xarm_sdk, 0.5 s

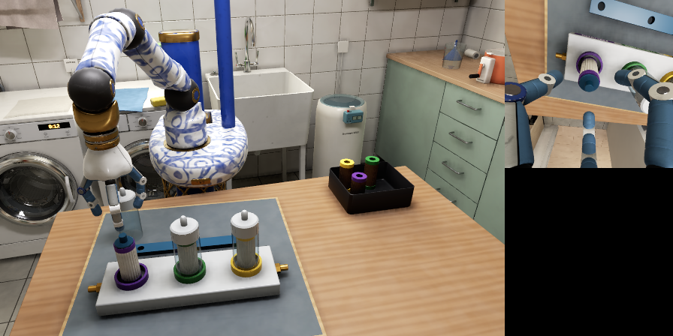R 607 -121 1071, 1 -1 -100, 31 95 0, 73, tips 0 -45 147, 39 22 147, -38 22 147. Base. Camera 1278 70 1507, -88 11 -47, 13 99 -2
arm.set_servo_cartesian([606.7, -121.4, 1070.7, -179.8, 0.7, 162.2])
arm.set_gripper_position(438)
arm.move_thumb(0.0, -44.7, 146.7)
arm.move_index(38.8, 22.2, 146.6)
arm.move_middle(-38.3, 22.3, 146.8)
base.move(0.0, 0.0, 0.0)

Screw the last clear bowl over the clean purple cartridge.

arm.set_servo_cartesian([489.6, -138.3, 1080.5, -179.5, -0.3, 213.8])
arm.set_gripper_position(442)
arm.move_thumb(0.0, -45.0, 146.8)
arm.move_index(39.5, 22.6, 146.5)
arm.move_middle(-39.1, 23.0, 146.9)
base.move(-0.1, -0.1, 0.0)
